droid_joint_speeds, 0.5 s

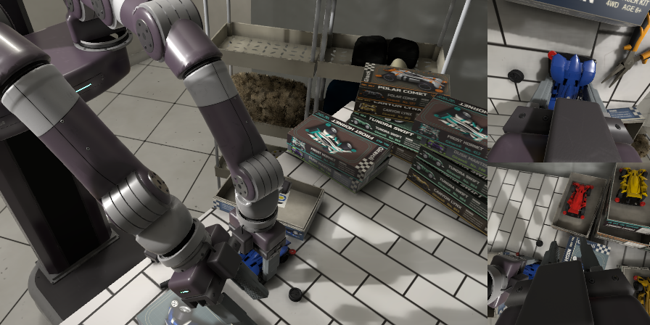R joints -13 57 16 59 45 11 -54, 698 -16 139, 59 27 -77, 41 -91 0, 42. L joints -8 79 -1 55 0 46 -85, 596 112 12, 0 0 -100, -100 5 0, 58. Torso joints 730. Camera 893 -230 670, -51 54 -67, 73 68 -1

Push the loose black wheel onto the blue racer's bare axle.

[0.00, 0.00, 0.00, 0.00, 0.00, 0.00, 0.00, 0.56, 0.00, -0.24, 0.01, 0.17, 0.00, 0.06, 0.00, 0.48, 0.000]
